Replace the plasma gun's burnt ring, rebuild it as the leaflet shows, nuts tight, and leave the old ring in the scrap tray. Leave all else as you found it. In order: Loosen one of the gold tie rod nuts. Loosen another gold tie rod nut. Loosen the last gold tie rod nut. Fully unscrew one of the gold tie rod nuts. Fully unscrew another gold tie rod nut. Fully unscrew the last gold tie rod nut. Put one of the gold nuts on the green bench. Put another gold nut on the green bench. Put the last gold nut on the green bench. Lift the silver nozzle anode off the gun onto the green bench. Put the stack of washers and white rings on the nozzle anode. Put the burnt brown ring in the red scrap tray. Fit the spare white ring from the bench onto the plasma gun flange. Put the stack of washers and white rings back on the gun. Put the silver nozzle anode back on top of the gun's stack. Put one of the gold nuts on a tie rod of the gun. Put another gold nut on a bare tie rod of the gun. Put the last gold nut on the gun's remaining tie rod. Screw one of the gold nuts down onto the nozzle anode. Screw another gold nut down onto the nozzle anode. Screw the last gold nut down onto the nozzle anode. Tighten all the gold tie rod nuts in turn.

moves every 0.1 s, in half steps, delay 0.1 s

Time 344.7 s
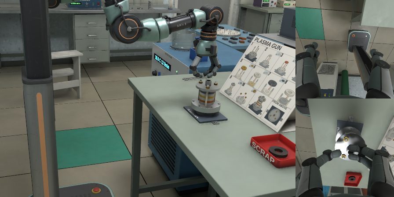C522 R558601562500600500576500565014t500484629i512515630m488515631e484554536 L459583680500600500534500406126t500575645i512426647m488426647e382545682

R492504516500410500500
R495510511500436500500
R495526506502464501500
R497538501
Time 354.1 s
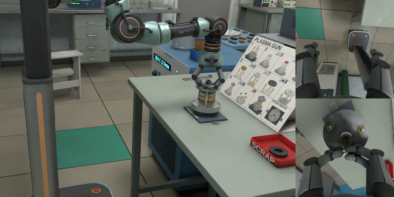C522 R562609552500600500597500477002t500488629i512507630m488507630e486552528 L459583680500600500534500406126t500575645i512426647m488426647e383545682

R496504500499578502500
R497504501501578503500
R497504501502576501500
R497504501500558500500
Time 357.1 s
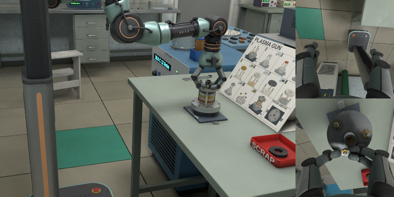C522 R562609552500600501599500513014t500484629i512515630m488515630e486552528 L459583680500600500534500406126t500575645i512426647m488426647e383545681

Rt500506501i500496501m500496501
R498504499499500502500
Ri500495500m500495500
Rt500499500i500495500m500495500
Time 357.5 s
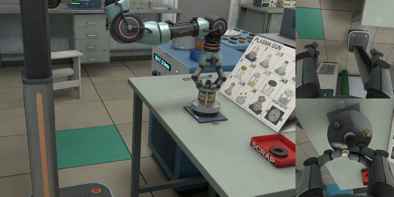C522 R562609552500600500599500514008t500488630i512512631m488512631e486552528 L459583680500600500534500406126t500575645i512426647m488426647e383545681

Ri500495500m500495500
Ri500495500m500495500
Ri500495500m500495500
Rt500503499i500499499m500499499
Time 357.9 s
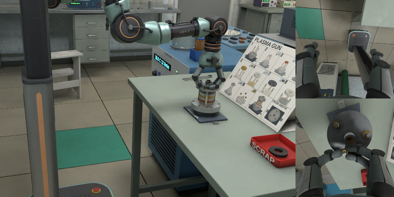C522 R562609552500600500599500514004t500487629i512508630m488508630e486552528 L459583680500600500534500406126t500575645i512426647m488426647e383545681

Rt500509495i500496497m500496497
Rt500514491i500492494m500492494
R496504498500518500500t500514491i500489494m500490494
R496502500500548500500m500489494
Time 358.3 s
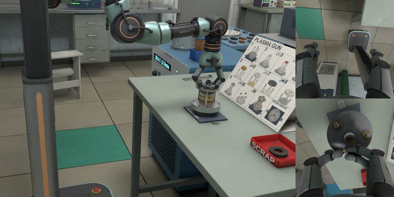C522 R562610552500600500600500509002t500488628i512507630m488507630e486552528 L459583680500600500534500406126t500575645i512426647m488426647e383545682

R496502500500570500500t500514492i500488494
R496504500500576500500
R496504500500578500500t500514491i500489493m500488493
R497504501501580503500
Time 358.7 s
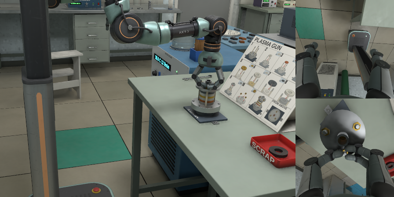C522 R562609552501600500591499458002t500488629i512507630m488507630e486553528 L459583680500600500534500406126t500575645i512426647m488426647e383545682

R497504501501580503500
R497504501500578500500
R497504501500562500500
R497504501500532500500
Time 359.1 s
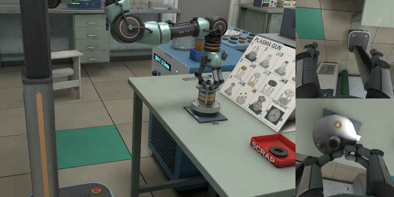C522 R562609552500600500557500418002t500488629i512507630m488507630e486552528 L459583680500600500534500406126t500575645i512426647m488426647e383545681

hold
hold
Rt500511494i500491495m500490495
Rt500504498i500497498m500497498
Rt500499500i500501500m500501500
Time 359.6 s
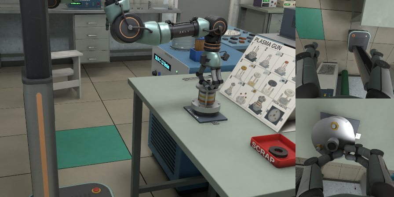C522 R562609552500600500554500416002t500488629i512507630m488508630e486552528 L459583680500600500534500406126t500575645i512426647m488426647e383545681

Rt500498500i500502500m500502500
Rt500496500i500504500m500504500
Rt500495500i500505500m500505500
Rt500494501i500508501m500507501
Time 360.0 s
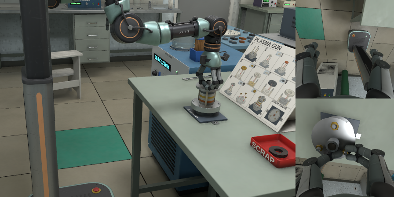C522 R562610552500600500554500416007t500486628i512509629m488510629e486552529 L459583680500600500534500406126t500575645i512426647m488426647e383545681

Ri500509501m500508501
Rt500495502i500508502m500507502
Ri500506502
R496502498500498500500t500497502i500504502
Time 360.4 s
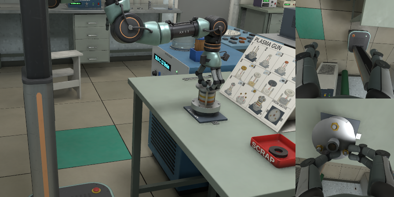C522 R562610552500600500554500416017t500482628i512516630m488516630e486552529 L459583680500600500534500406126t500575645i512426647m488426647e383545682

R497500496500480500500t500501501i500501501m500501501
R497498496500456500500t500504500i500499500m500499500
R497496496500430500500t500508497i500496498m500496498
R497494496500412500500t500510496i500493497m500493497
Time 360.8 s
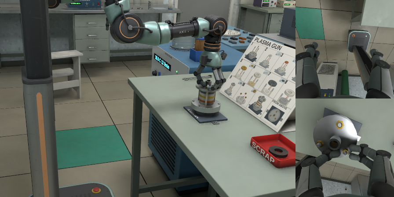C522 R562609552500600500577500437015t500484629i512517630m488516630e486553528 L459583680500600500534500406126t500575645i512426647m488426647e383545682

R496496498500404500500t500508496
R496502498500404500500t500497502i500501501m500501501
R499504497500420500500t500494503i500503502m500503502
R501504498500442500500
